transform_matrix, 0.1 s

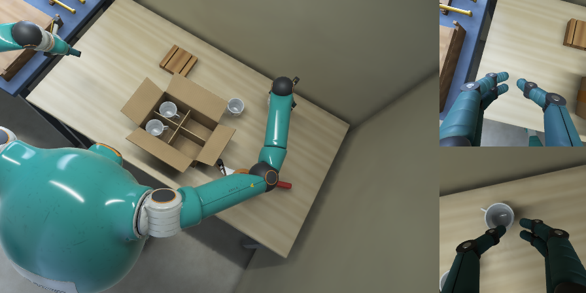R 632 -492 875, 32 -19 -93, -38 -92 6, 22, tips 0 -20 146, 12 19 146, -12 19 146. L 478 282 983, 42 -1 -91, -1 -100 1, 13, tips 0 15 145, 12 -15 147, -12 -14 147. Base. Camera -6 -320 1991, 32 0 -95, 32 -94 11
right matrix: 0.868 -0.382 0.318 0.632 -0.335 -0.922 -0.193 -0.492 0.367 0.061 -0.928 0.875; gripper: 0.022; thumb: 0.000 -0.020 0.146; index: 0.012 0.019 0.146; middle: -0.012 0.019 0.146
left matrix: 0.907 -0.010 0.422 0.478 -0.006 -1.000 -0.010 0.282 0.422 0.006 -0.907 0.983; gripper: 0.013; thumb: 0.000 0.015 0.145; index: 0.012 -0.015 0.147; middle: -0.012 -0.014 0.147
base: 0.000 0.000 0.000

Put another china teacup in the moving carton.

right matrix: 0.867 -0.381 0.320 0.632 -0.335 -0.922 -0.192 -0.492 0.368 0.060 -0.928 0.875; gripper: 0.023
left matrix: 0.907 -0.010 0.421 0.478 -0.006 -1.000 -0.009 0.282 0.421 0.005 -0.907 0.983; gripper: 0.012; index: 0.012 -0.014 0.146
base: 0.004 -0.011 0.049
